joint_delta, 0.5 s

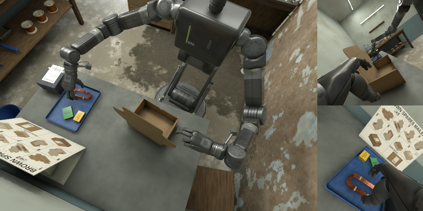R joints 43 57 -29 71 72 -61 -18, 559 -477 45, -1 1 -100, 97 24 0, 67, tips 15 7 125, 24 88 125, 6 89 125, -10 40 66, -21 39 59. L joints 40 36 -18 85 109 -83 -62, 484 166 143, 2 -56 -83, -9 82 -56, 80, tips 15 1 124, 24 -94 125, 6 -94 125, -10 -40 66, -21 -39 59. Torso joints 274. Base. Camera 724 132 900, -37 -19 -91, -53 85 4

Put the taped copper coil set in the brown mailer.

R482483499472503527470503t500498500i500501500m500500500r500500500l500500500 L500500500500500500500499t500500500i500500500m500500500r500500499l500500500 B500500500
